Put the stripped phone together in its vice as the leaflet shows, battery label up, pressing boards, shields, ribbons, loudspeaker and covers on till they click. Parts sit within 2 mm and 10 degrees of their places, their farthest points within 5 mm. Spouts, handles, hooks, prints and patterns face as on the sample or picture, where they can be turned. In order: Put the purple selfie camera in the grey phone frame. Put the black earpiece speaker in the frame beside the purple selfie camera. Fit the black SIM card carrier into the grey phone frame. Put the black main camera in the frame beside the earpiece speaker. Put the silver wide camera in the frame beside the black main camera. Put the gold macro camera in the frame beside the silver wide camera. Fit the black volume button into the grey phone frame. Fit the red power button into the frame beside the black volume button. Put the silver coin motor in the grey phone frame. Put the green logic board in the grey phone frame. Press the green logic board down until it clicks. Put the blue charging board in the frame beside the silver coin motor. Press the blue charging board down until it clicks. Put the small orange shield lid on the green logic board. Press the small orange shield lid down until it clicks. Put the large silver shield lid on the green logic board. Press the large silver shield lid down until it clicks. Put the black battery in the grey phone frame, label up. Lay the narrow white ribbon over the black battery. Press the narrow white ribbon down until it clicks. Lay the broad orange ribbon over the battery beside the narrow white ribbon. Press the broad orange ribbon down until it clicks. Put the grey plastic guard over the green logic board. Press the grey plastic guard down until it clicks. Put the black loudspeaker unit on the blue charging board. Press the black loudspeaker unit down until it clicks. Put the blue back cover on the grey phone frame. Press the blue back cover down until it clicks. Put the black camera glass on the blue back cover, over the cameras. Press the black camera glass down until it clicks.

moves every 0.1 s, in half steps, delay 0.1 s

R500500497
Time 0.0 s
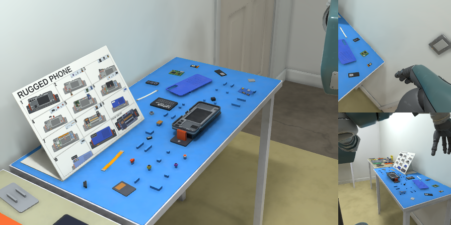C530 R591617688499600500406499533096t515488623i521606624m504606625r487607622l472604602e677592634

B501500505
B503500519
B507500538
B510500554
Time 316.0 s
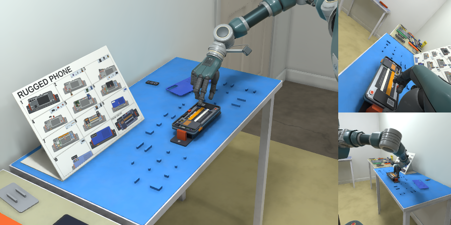C530 R526683585487597481445477420066t516506625i520596627m505579624r490540566l478539560e614605633

Rt499493498
hold
hold
R496478512500510500500t500510501i500498499m500494500
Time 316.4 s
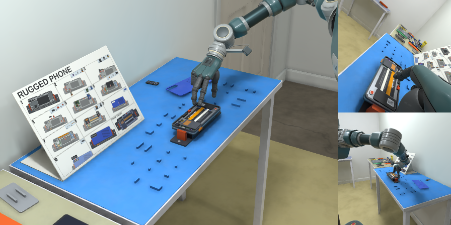C530 R526683585487597481445477420096t515489623i524601626m506606625r490540566l479539560e614605633

R492460530502522499500i500492500m500488501
R490466549503542498500t500509501i500491499m500488500
R488488560505558494500t500505501i500496500m500495500
R488500560505560494500t500504501i500501500
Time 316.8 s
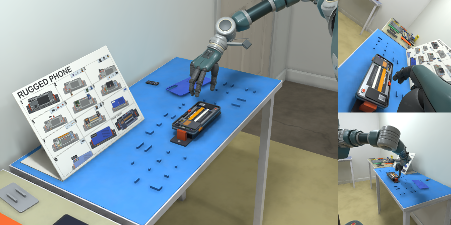C530 R524677591485598485432478430081t515498624i524594626m506595626r490540566l479539560e619602633

R488502555504556495500t500502500i500499500m500499500
R491502550503554493500m500498500
R490502549503552493500i500499500
R490502549504550495500
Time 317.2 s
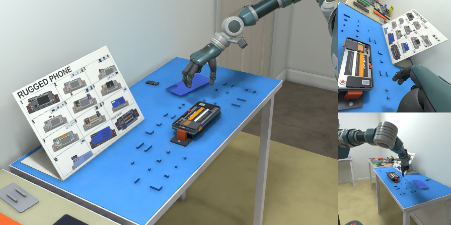C530 R522677604485599493409484463076t515502625i524592625m506593625r490540566l479539560e623599633

R488502552503554493500
R488502560500562493500
R486500566500566493500
R485502569500570493500
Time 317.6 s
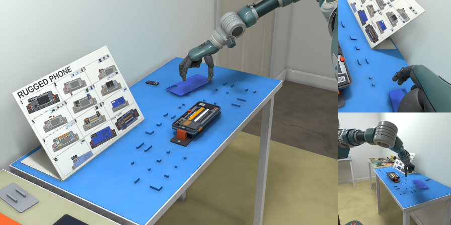C530 R520678615489599499401489501076t515501624i524593625m506593625r490540566l479539560e623599633

R484502570500570493500
R484502570498570494500
R484516568497566492500
R486544564497558492500
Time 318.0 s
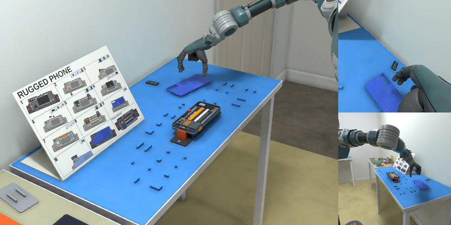C530 R516678631494600501413495549076t515501624i524593625m506593625r490540566l479539560e618602633

R490564549499540496500
R495570528500520497500
R500556510
R501530502
